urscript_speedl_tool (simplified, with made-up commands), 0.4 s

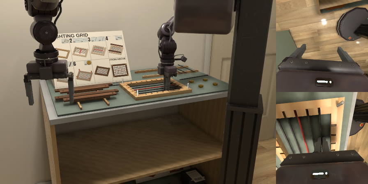R 142 437 1326, 0 100 0, 38 0 -92, 4. L -268 302 808, 0 100 0, 99 0 12, 110. Base. Camera 463, 0 32 95, 100 0 0

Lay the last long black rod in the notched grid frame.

right: speedl(in_tool([0.000, 0.000, 0.000, 0.00, 0.00, 0.00]), a=5)
right: rq_move(211)
left: speedl(in_tool([0.000, 0.000, 0.000, 0.00, 0.00, 0.00]), a=5)
left: rq_move(0)
set_base([0.000, 0.000, 0.000])
